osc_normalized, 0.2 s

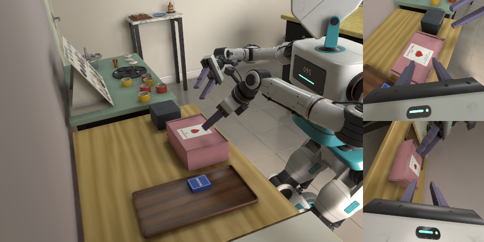R 519 -148 169, 60 75 -29, 37 6 93, 45. L 527 35 127, 44 -50 -75, -76 -65 0, 60. Base. Camera 777 951 673, -13 -86 -49, -98 20 -8

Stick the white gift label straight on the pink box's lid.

[0.000, 0.000, 0.000, 0.000, 0.000, 0.000, 0.30, -0.084, 0.192, 0.100, 0.000, 0.000, 0.000, 0.07, 0.000, 0.000, 0.000]
